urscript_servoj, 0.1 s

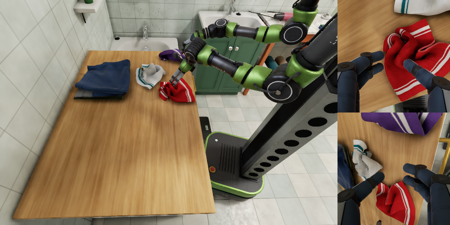R joints 17 -13 94 71 -39 96, 525 -242 961, 50 16 -85, -77 -36 -53, 31, tips 0 -25 145, 12 24 147, -12 24 147. L joints -25 2 89 24 -68 88, 524 19 956, 43 14 -89, -20 -95 -24, 33, tips 0 25 145, 12 -24 146, -12 -24 146. Torso joints 833. Base. Camera 380 705 1564, 15 -60 -78, -96 -28 3
servoj([0.2889, -0.2216, 1.6477, 1.2466, -0.6735, 1.6758]) # right
rq_move(191) # right
set_thumb([0.000, -0.025, 0.145]) # right
set_index([0.012, 0.024, 0.147]) # right
set_middle([-0.012, 0.024, 0.147]) # right
servoj([-0.4292, 0.0419, 1.5566, 0.4167, -1.1927, 1.5313]) # left
rq_move(189) # left
set_thumb([0.000, 0.025, 0.145]) # left
set_index([0.012, -0.024, 0.146]) # left
set_middle([-0.012, -0.024, 0.146]) # left
set_torso([0.833])
set_base([0.000, 0.000, 0.0000])

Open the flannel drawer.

servoj([0.3654, -0.3151, 1.6797, 1.2975, -0.7187, 1.5961]) # right
servoj([-0.4088, -0.0025, 1.5967, 0.4742, -1.1575, 1.6701]) # left
rq_move(190) # left
set_thumb([0.000, 0.026, 0.145]) # left
set_base([0.000, 0.000, 0.0001])
